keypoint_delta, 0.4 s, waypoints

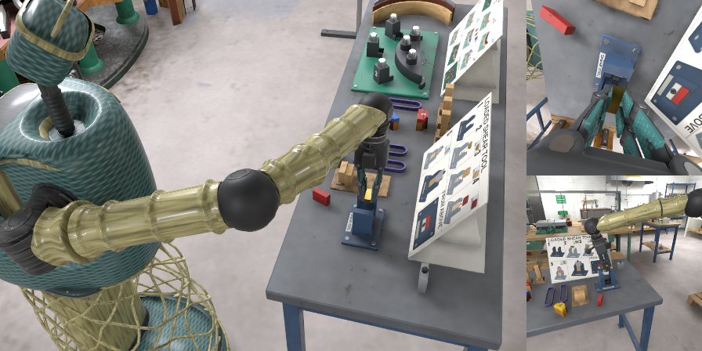R 189 1079 1008, -5 96 -26, 95 -3 -31, 18. Camera 1230, -6 70 71, 100 8 0

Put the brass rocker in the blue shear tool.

R500529498519500497485501508
